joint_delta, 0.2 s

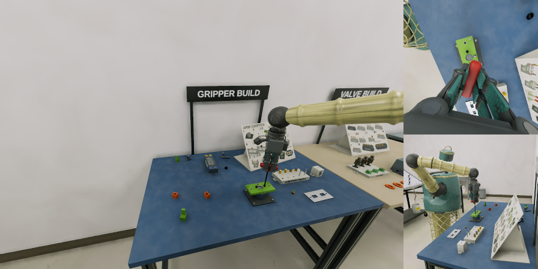R joints 154 46 29 112 -55 -73 149, 649 -331 184, -1 0 -100, 93 -38 -1, 19. Torso joints 525. Base. Camera 143 -4 560, 92 -3 -39, -3 -100 0

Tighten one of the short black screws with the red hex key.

R498504505497502497478481 B500500500
